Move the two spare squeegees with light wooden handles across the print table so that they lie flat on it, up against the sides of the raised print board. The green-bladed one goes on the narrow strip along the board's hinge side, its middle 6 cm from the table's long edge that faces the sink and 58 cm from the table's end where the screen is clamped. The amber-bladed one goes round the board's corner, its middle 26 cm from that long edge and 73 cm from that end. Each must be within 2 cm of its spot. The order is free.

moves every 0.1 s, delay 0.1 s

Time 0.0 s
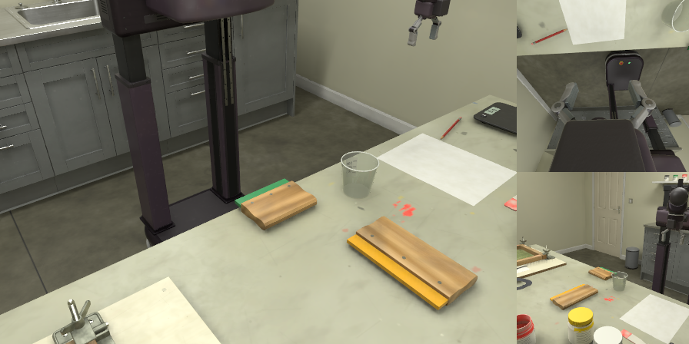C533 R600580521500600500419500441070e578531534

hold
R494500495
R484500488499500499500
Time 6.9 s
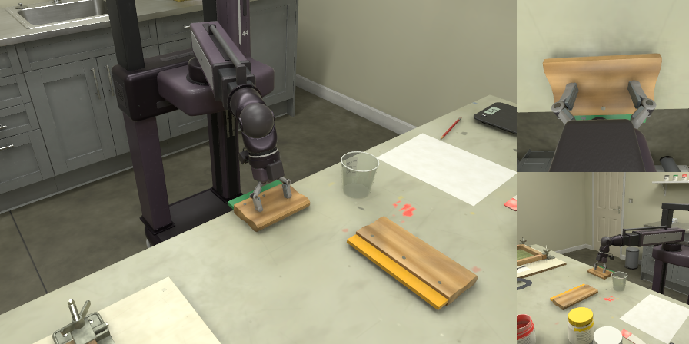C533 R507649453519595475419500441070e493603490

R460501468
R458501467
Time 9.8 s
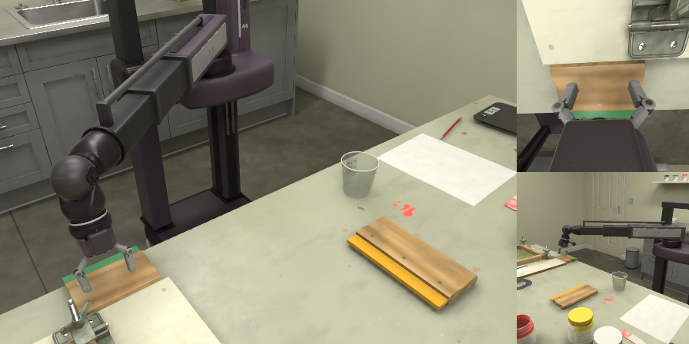C533 R435642393518595475419500441070e430596430

hold
R500500500
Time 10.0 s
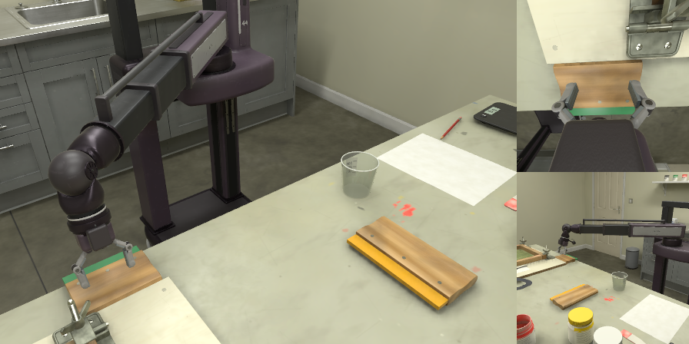C533 R435641393518595475419500441070e430594430

hold
hold
R512500498500503500500
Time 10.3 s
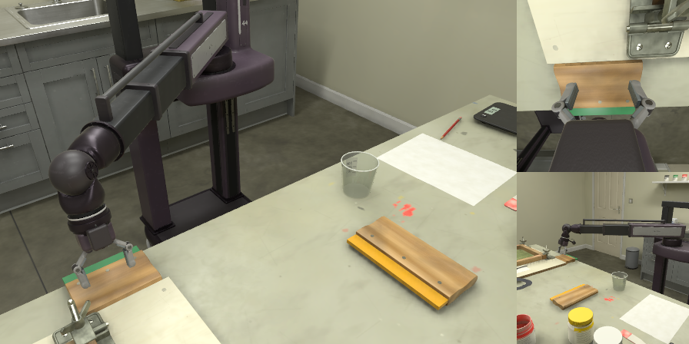C533 R435641393518595475419500441070e430594430

R525500496500506500500
R538500494499509500500
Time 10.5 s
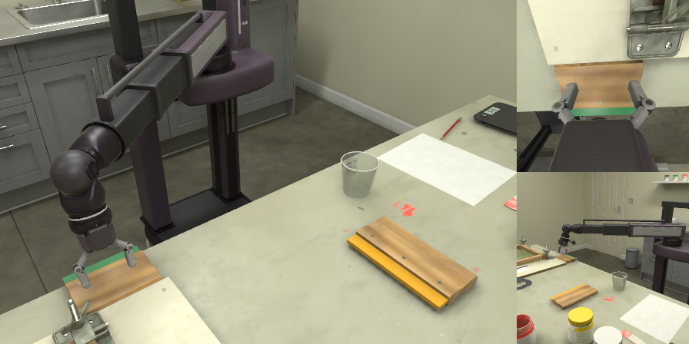C533 R437641392518595475418500443070e432594430

R546499493499512499500
R550499493498513499500
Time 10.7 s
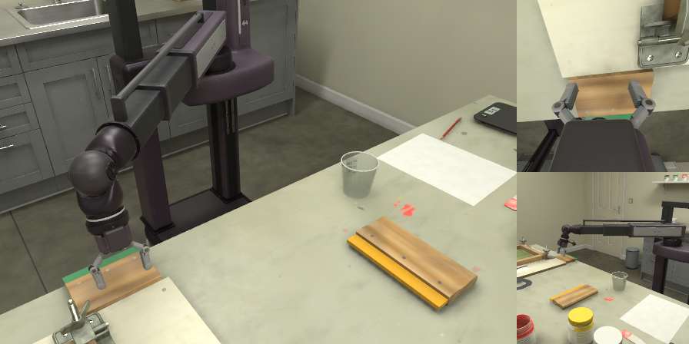C533 R445641391516595473414500448070e439594429

R551499494498513499500
R551499496498514499500
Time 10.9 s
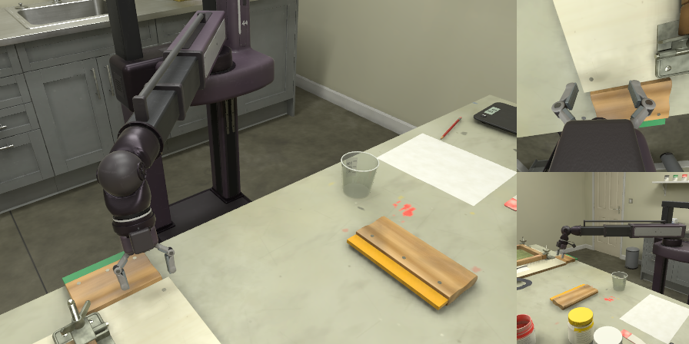C533 R456641389514594470410500457070e450594429

R551499496498514499500
R550498497497514500500
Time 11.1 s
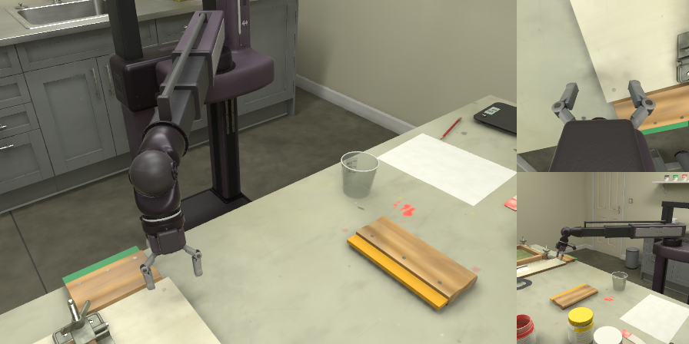C533 R467640388511594468406500467070e461594429

R550499498498514500500
R551499500499515499500
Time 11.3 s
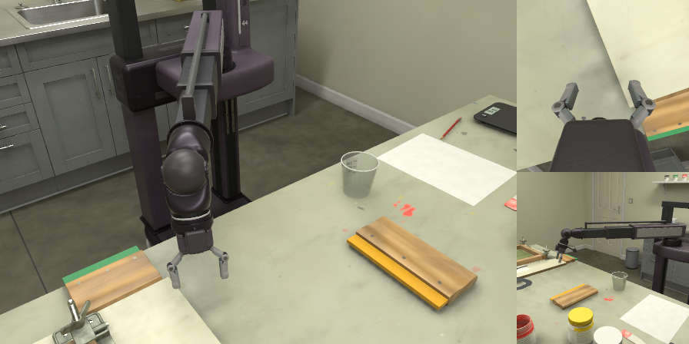C533 R478640387508593465403500477070e472594430

R551499501499515499500
R550500503499515500500
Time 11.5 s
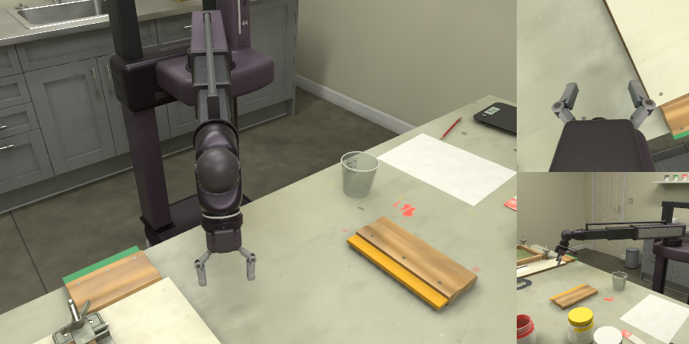C533 R490640387504593464401500489070e484594430

R550500504500515500500
R550500505500515500500
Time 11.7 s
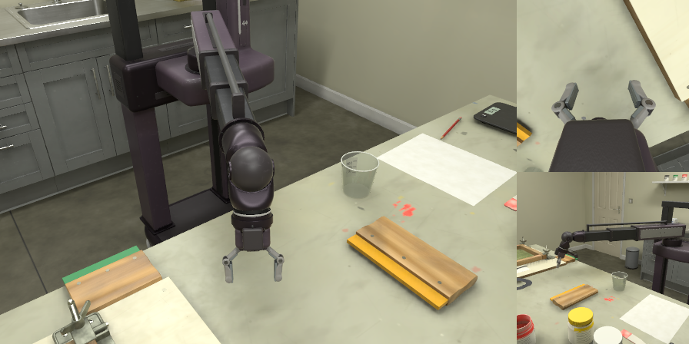C533 R501640388500593463400500500070e495594431

R550499507500516500500
R550499509500516500500
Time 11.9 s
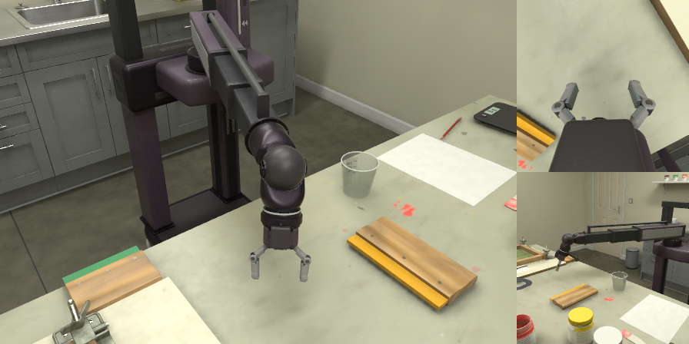C533 R512640389495593463401500512070e507595431

R549500510500516500500
R549500512500517500500
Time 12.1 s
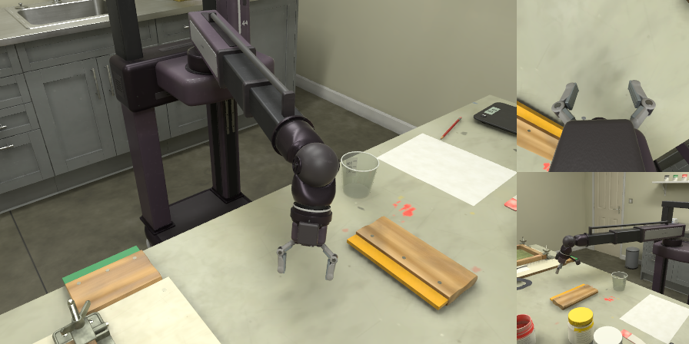C533 R523640391491593464403500524070e519594432

R549500514500517500500
R548500516500517500500
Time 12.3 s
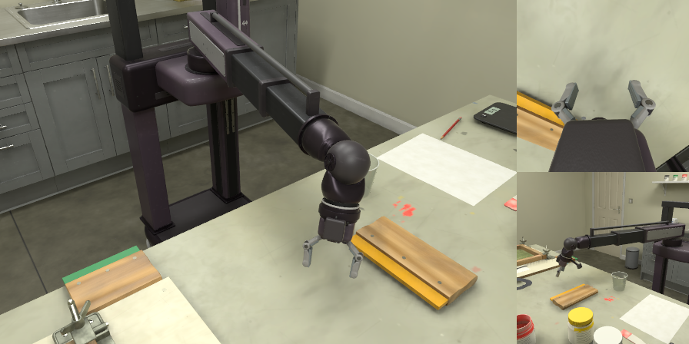C533 R534640394486593465407500536070e531594434

R548500518500517500500
R547500520500517500500
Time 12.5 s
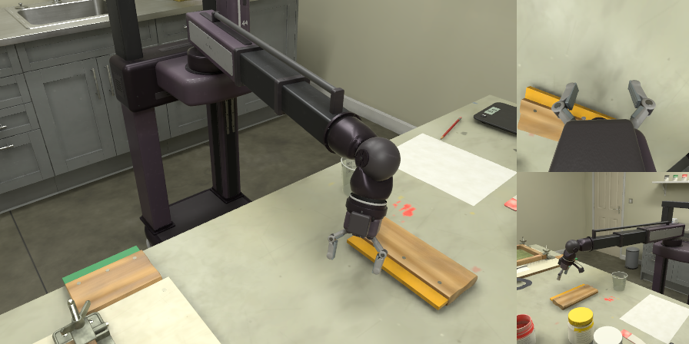C533 R545640397482593467412500548070e542594435

R545500522500517500500
R543500524500518500500
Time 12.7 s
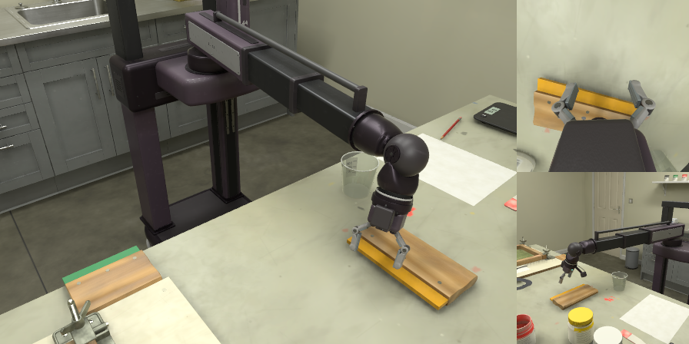C533 R555640401477593470419500559070e553594438

R541500525500517499500
R534500521500514499500
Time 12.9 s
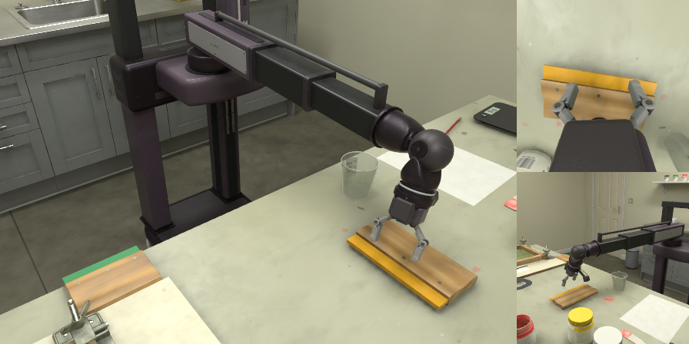C533 R565640407473593473428500570070e563594441

R524500516500510500500
R513500509500505500500
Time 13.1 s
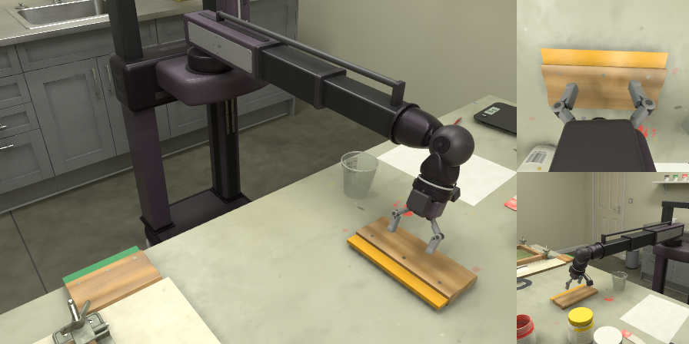C533 R573640412471593476437500577070e572594444

R503500503500502500500
hold
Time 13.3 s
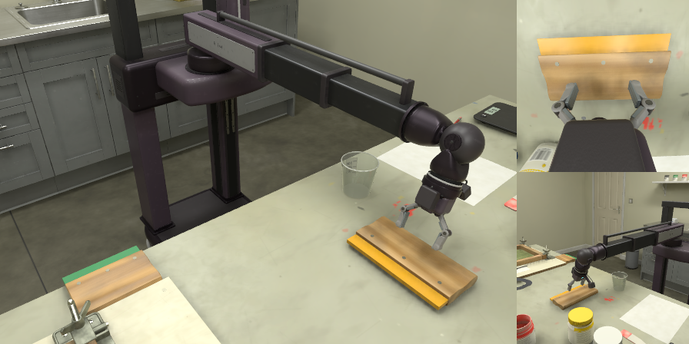C533 R576640414470593477440500580070e575594445

hold
R500501500
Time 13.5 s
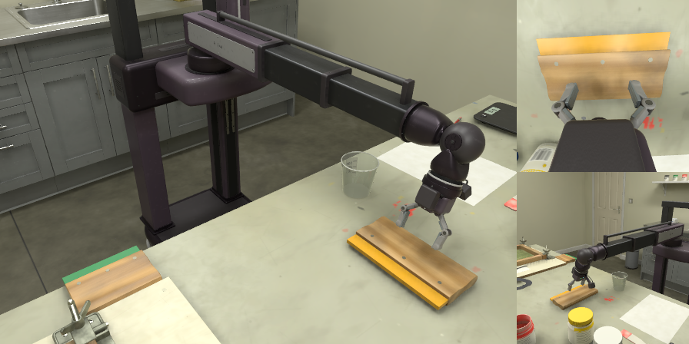C533 R576640414470593477441500580070e575594445

R500506499e500506499
R500513499e500513499
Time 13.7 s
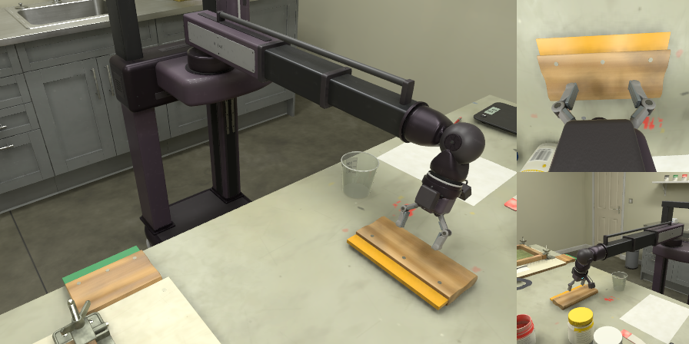C533 R576640414470593477441500580070e575594445

R500520500e500519499
R500521500e500521500
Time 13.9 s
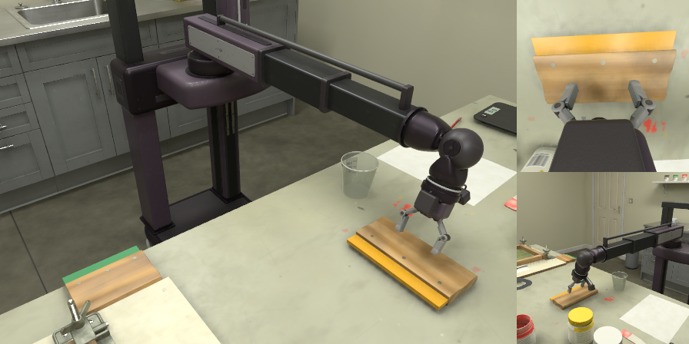C533 R576643414470593477440500580070e575597445

R500517500e500517500
R500509500e500509500
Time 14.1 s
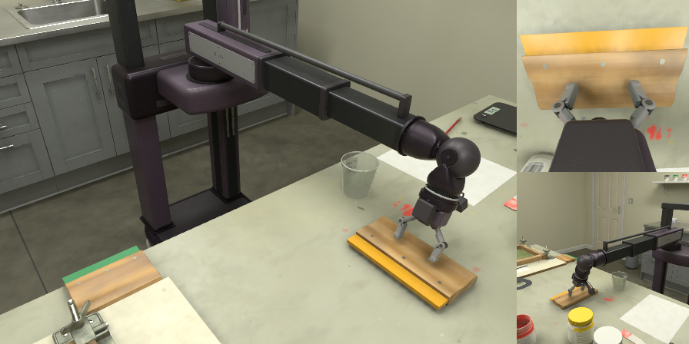C533 R576648414470593477440500580070e575602445

hold
hold
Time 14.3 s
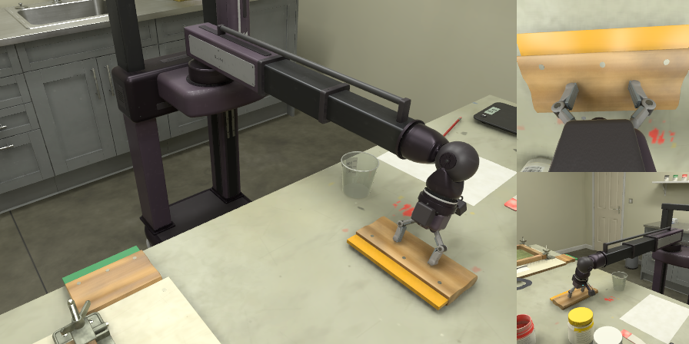C533 R576649414470593477440501580070e575604445

R493501500501500499500
R484502499502500498500
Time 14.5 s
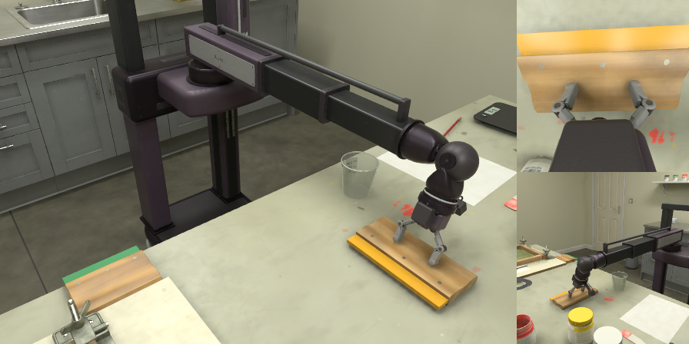C533 R576649414470593477440501580070e575604445

R472502497
R465502495
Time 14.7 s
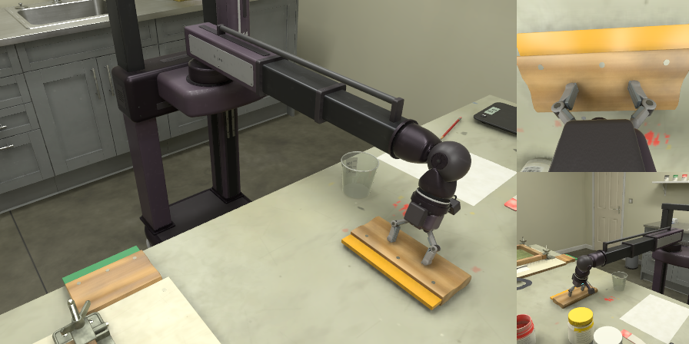C533 R572649414472593478440501580070e572604445

R455502492501499501500
R449502489
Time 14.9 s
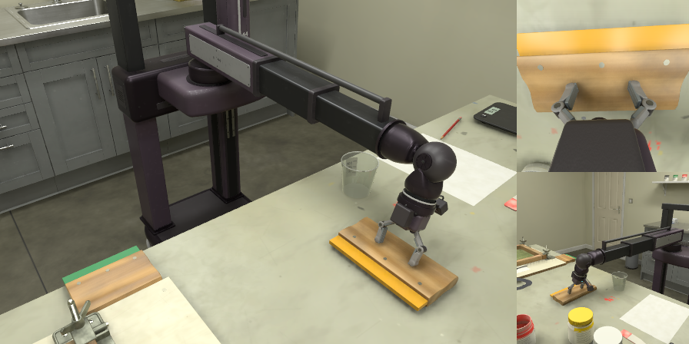C533 R564649413472594478440501580070e565604444

R447502487
R447501485
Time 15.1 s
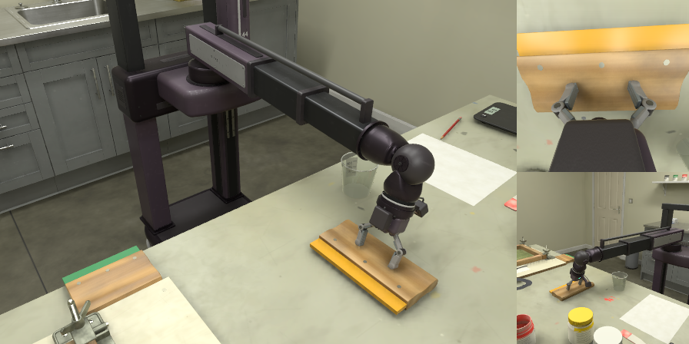C533 R554649411473594478439501579070e556604443

R449501482
R449502480
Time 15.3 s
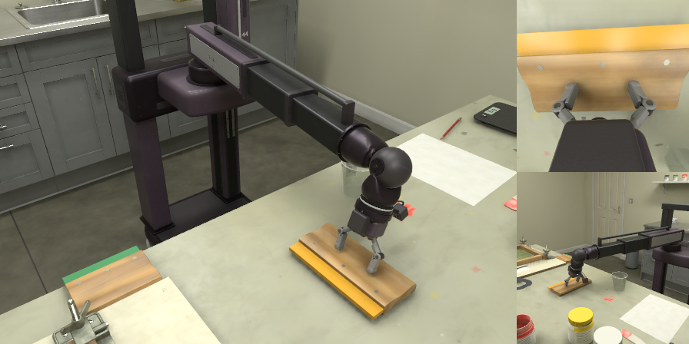C533 R543649408473594478439501579070e547604441

R450502478
R451502476
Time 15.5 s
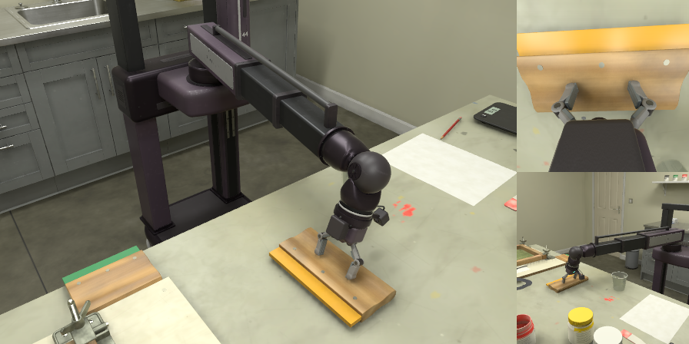C533 R533649405473594478439501579070e538604438

R451502474
R451501472
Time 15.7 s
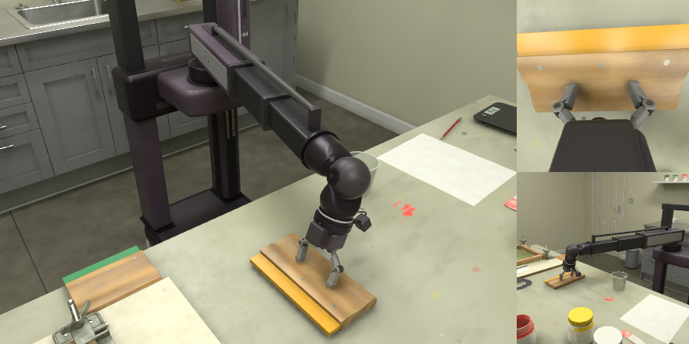C533 R523649400473594478439501579070e529604435

R453501470
R455502470
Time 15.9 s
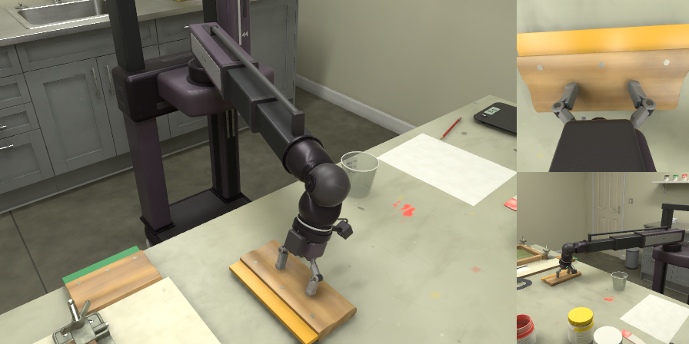C533 R514649395473594478439501579070e521604430

R460502473
R465502476
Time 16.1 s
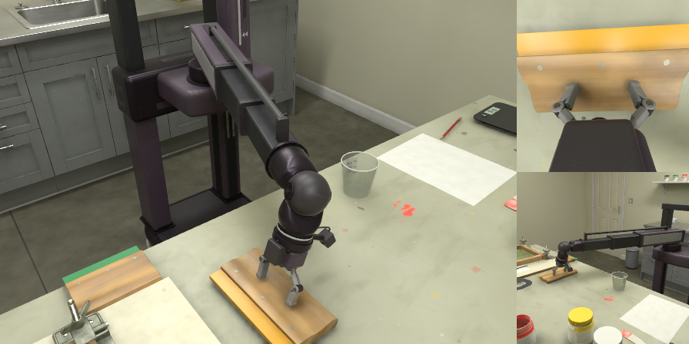C533 R505649389472594478439501579070e513604425

R472502479
R478502482
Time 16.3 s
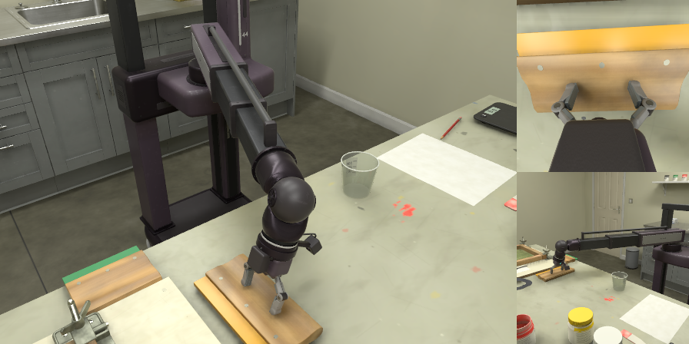C533 R499649385472594478439501579070e507604421

R483502486500500501500
R487502489
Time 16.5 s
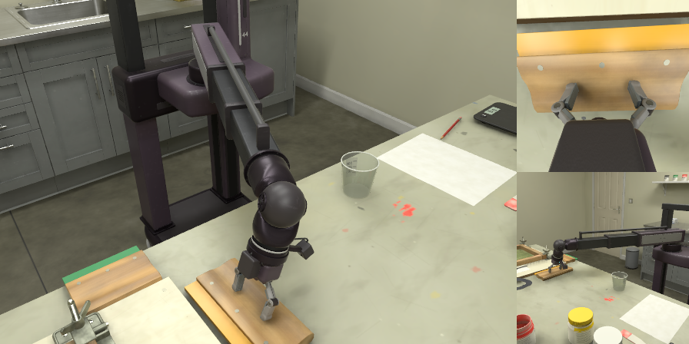C533 R496649383472594478439501579070e504604418

R491502492
hold
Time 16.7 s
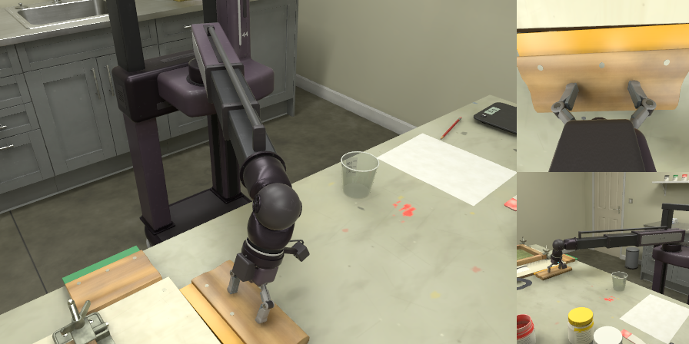C533 R494649382472594478439501579070e502604417

hold
R495500495
R495494495e497492497
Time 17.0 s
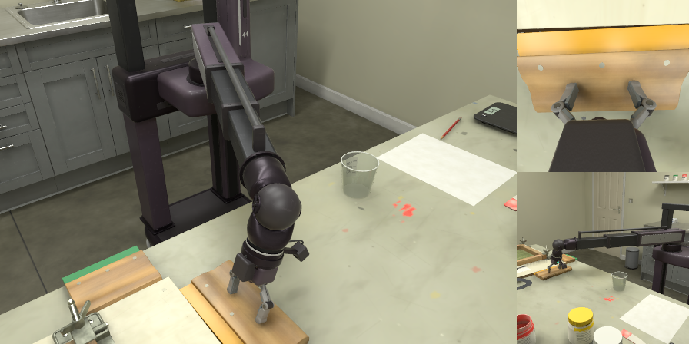C533 R494649382472594478439501579070e502604416

R495485495e497484497
R498476499e500479499
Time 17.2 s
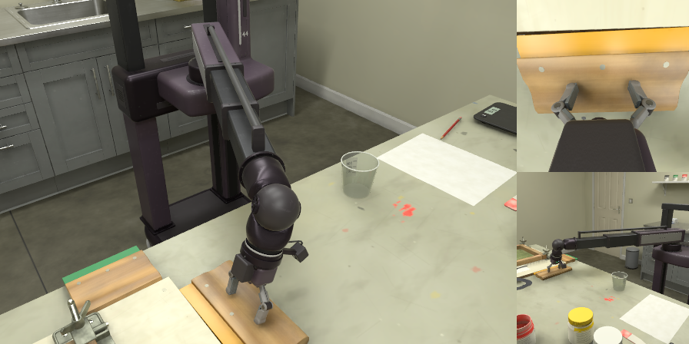C533 R493649381472594478439500579070e501603416

R500471501e502477501
R500472499e502478501
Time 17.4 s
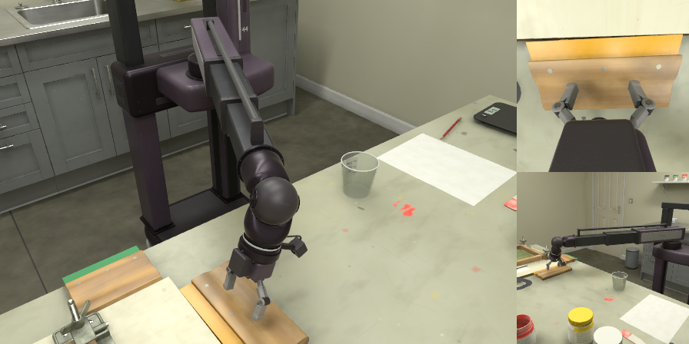C533 R493644381472593478439500579070e501598416

R500473500e501478500
R500472501e501478500
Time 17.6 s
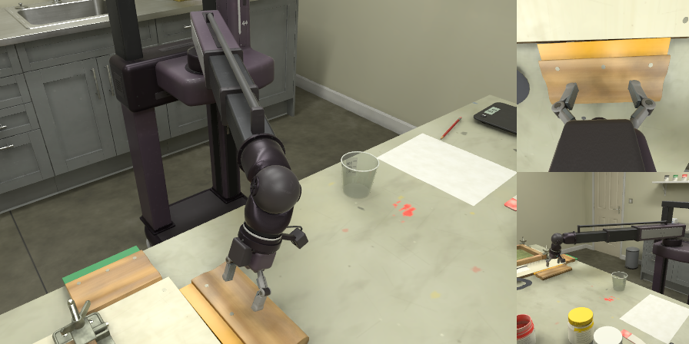C533 R493639380471593477439500579070e501593416

R500472500e501478500
R500473499e500478499
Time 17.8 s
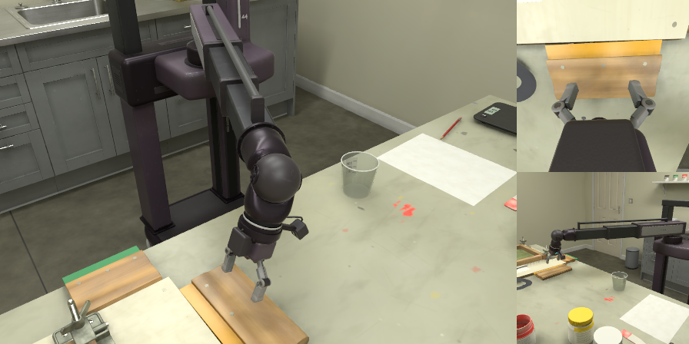C533 R493633381471593477439500579070e501588416

R500477500e499478498
R500485500e498484498
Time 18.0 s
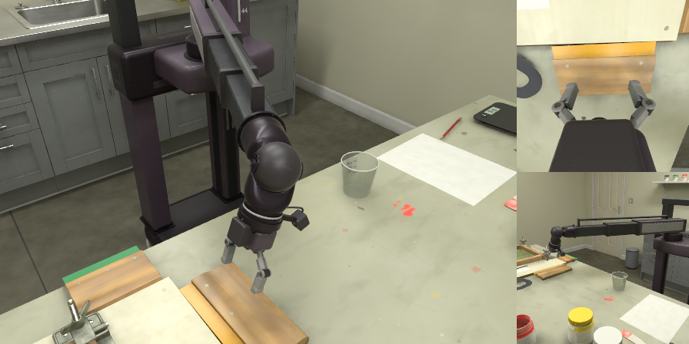C533 R493628380470593477439500579070e501583416

hold
hold
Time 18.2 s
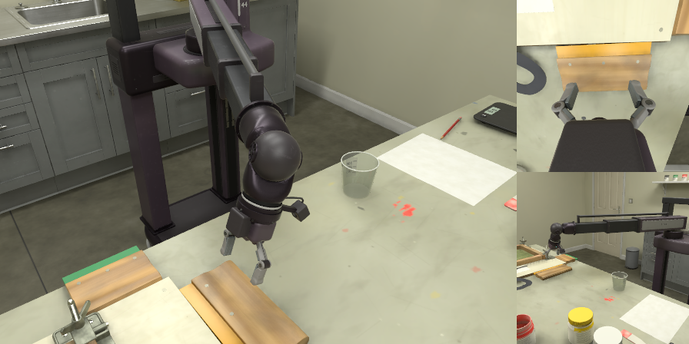C533 R493625381472593478439500579070e501579416

hold
hold
